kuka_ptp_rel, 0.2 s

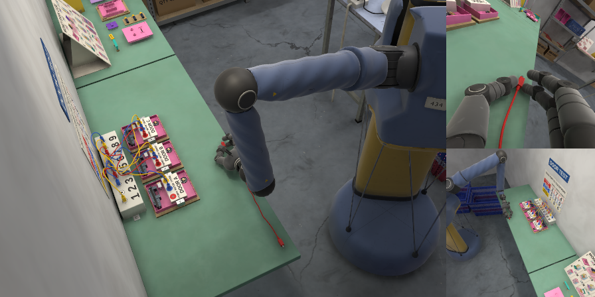R joints -55 132 -20 123 -72 2 -15, 133 -781 22, -77 -50 -41, -64 64 42, 10, tips 0 -16 175, 15 22 178, -15 13 176. Torso joints 608. Base. Camera 1211 -521 1375, -61 -15 -78, -14 99 -8

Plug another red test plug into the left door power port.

GRIP(0.0)
SET_thumb({thumb_x 0.0, thumb_y 20.3, thumb_z -11.3})
SET_middle({middle_x 0.0, middle_y -4.2, middle_z -2.0})
